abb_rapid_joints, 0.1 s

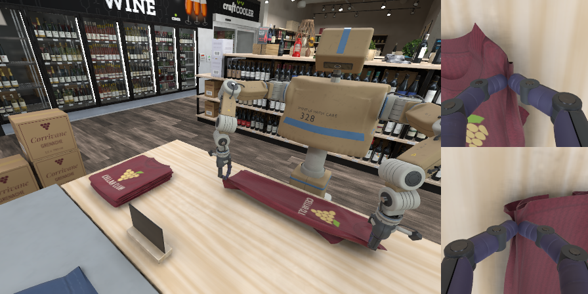R joints 97 27 -128 76 -65 22 -42, 403 -316 876, -20 0 -98, -98 0 20, 0, tips 0 -4 146, 0 11 146. L joints 97 25 -128 75 -65 23 -41, 405 305 877, -20 0 -98, 98 -1 -20, 0, tips 0 2 145, 0 -15 146. Torso joints 550. Base. Camera 1120 186 1469, -72 -54 -44, -61 79 3
T_ROB_R: MoveAbsJ [96.9,27.1,-127.9,75.6,-64.8,22.3,-41.6], vmax, fine, tool0;
T_ROB_R: g_MoveTo 0.0;
T_ROB_R: Set_thumb [0.0,-4.5,145.6];
T_ROB_R: Set_index [0.0,11.0,146.3];
T_ROB_L: MoveAbsJ [96.9,25.4,-127.9,75.1,-64.6,22.9,-40.9], vmax, fine, tool0;
T_ROB_L: g_MoveTo 0.0;
T_ROB_L: Set_thumb [0.0,1.7,145.0];
T_ROB_L: Set_index [0.0,-14.7,145.8];
Set_torso [549.6];
Set_base [0.0,0.0,0.0];

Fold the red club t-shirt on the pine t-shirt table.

T_ROB_R: MoveAbsJ [93.3,25.8,-125.2,69.8,-65.8,20.7,-45.0], vmax, fine, tool0;
T_ROB_R: Set_thumb [0.0,23.9,126.8];
T_ROB_R: Set_index [0.0,-29.7,118.7];
T_ROB_L: MoveAbsJ [93.4,24.4,-125.2,69.5,-65.4,21.0,-44.3], vmax, fine, tool0;
T_ROB_L: Set_thumb [0.0,-24.2,126.4];
T_ROB_L: Set_index [0.0,25.9,119.8];
